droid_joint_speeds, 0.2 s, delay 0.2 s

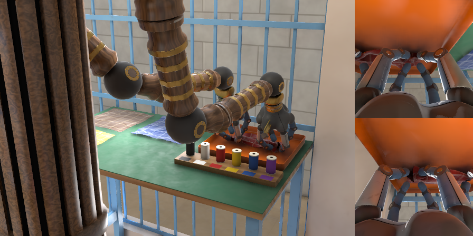R joints -12 14 25 87 0 -75 -60, 752 -318 14, 42 1 -91, 63 72 30, 41, tips 0 -30 179, 30 0 179, 0 31 179, -30 0 179. L joints -65 39 60 63 -40 -62 -28, 751 -142 16, 42 0 -91, -65 70 -30, 32, tips 0 25 178, 27 0 178, 0 -26 178, -25 0 178. Torso joints 514. Base. Camera -643 -750 618, 80 50 -33, 52 -85 -2

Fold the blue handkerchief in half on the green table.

[0.02, 0.08, -0.01, 0.02, -0.05, -0.23, 0.00, 0.75, 0.000, 0.000, 0.000, 0.000, 0.000, 0.000, 0.000, 0.000, 0.000, 0.000, 0.000, 0.000, 0.03, 0.08, -0.01, 0.03, -0.01, -0.20, -0.07, 0.75, 0.000, 0.019, 0.003, 0.008, 0.000, 0.001, 0.000, -0.014, 0.001, -0.015, 0.000, 0.002, 0.000, 0.000, 0.000, 0.00]
